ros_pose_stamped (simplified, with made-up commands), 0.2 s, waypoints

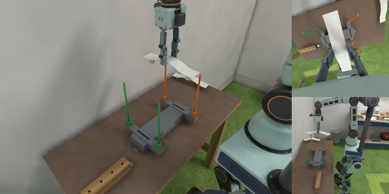R 418 96 389, 0 -1 -100, 14 -99 1, 49. Base. Camera -63 535 704, 65 -44 -62, -58 -81 -4
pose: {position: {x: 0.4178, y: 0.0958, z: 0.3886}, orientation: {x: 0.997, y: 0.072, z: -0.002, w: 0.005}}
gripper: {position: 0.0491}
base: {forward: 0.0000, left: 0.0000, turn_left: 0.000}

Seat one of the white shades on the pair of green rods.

pose: {position: {x: 0.3880, y: 0.1457, z: 0.3810}, orientation: {x: 0.997, y: 0.076, z: -0.003, w: 0.001}}
gripper: {position: 0.0452}
